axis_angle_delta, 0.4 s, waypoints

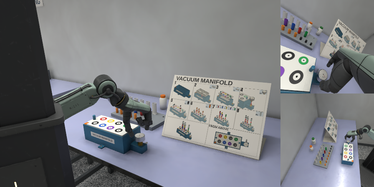R 114 -425 101, 1 -7 -100, 17 -98 7, 36, tips 19 18 148, 19 94 150, 8 53 89, -13 49 79. Base. Camera -722 -107 545, 88 -35 -31, -39 -92 -6

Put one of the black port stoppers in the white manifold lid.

position: 0.0 0.0 1.0; gripper: 2.8; thumb: 0.0 0.5 0.0; index: 0.0 -0.5 0.0; middle: 0.0 0.0 0.1; ring: 0.0 0.0 0.1
base: 0.0 0.0 0.0
